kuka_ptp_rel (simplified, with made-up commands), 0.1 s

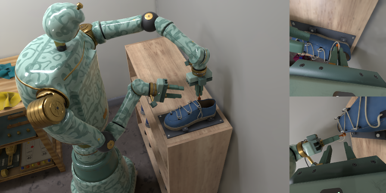R joints 29 -9 -60 95 -22 -79 -14, 505 116 135, 96 16 -24, -22 -10 -97, 39. L joints 104 17 -118 63 135 -79 -4, 595 130 120, 5 -9 -99, 91 40 1, 5. Torso joints 386. Base. Camera 534 -793 1016, -16 69 -70, 99 13 -9

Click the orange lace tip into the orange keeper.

L: PTP_REL {A1 -0.28, A2 0.03, A3 0.00, A4 -0.06, A5 -0.25, A6 0.24, A7 -0.13}
L: GRIP(0.0)
